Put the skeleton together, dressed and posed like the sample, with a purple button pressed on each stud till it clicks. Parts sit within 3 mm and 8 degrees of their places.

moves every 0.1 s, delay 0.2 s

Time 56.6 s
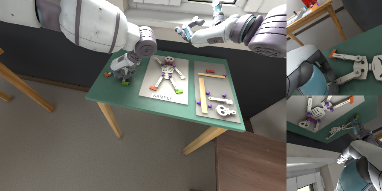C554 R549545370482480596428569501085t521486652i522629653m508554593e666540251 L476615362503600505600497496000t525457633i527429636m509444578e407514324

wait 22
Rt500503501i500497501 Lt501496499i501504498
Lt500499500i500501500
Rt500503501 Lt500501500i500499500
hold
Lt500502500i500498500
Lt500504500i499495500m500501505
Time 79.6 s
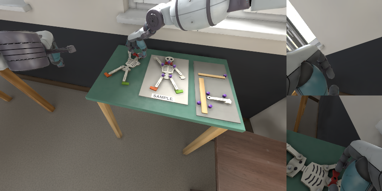C554 R492610403501600500422501562020t524529633i525586635m508555581e593509320 L410580360479590537544543421008t525462633i526421636m509446593e337522256

hold
hold
R500503501499498502500
R500505502499497504500
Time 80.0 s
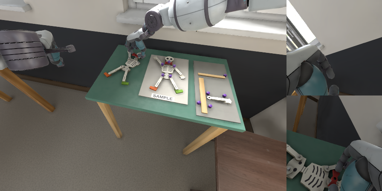C554 R491610403501600501422500562020t524529633i525586635m508555581e592508321 L410580360479590537544543421008t525462633i526421636m509446593e337522256

R501506502
R501504501
R500503499e500501500
R500504499e499499500
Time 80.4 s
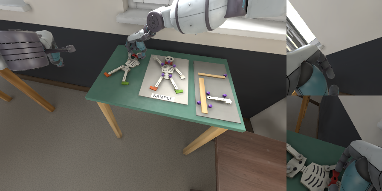C554 R491611404497600500420498560020t524529633i525586635m508555581e594514321 L410580360479590537544543421008t525462633i526421636m509446593e336522256

R500505500e498501501
R500508501e497504502
R500507501e499504501
R500507500e499504501
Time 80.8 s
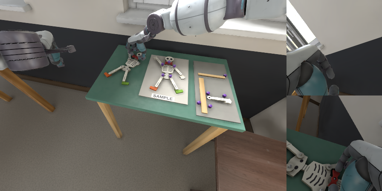C554 R491613404497600500420498560020t524529633i525586635m508555581e594514321 L410580360479590537544543421008t525462633i526421636m509446593e337522256

Re499502501
hold
hold
hold
